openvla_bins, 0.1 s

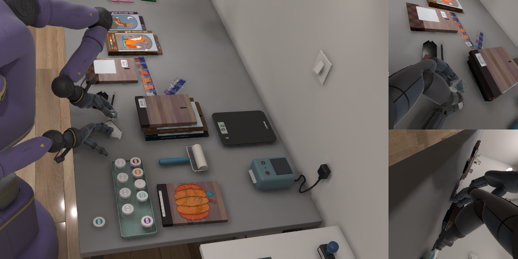R -298 41 1504, 84 37 40, -2 -72 70, 83, tips 17 -11 104, 26 92 107, 7 92 107. L -294 -56 1544, 70 66 27, 13 25 -96, 26, tips 17 -18 106, 26 -59 107, 7 -59 107. Camera 1144, 15 -70 -69

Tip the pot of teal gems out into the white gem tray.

128 128 128 128 128 128 255 128 128 128 128 128 128 128 128 128 128 128 129 128 141 123 33 128 128 128 128 128 128 128 128 128
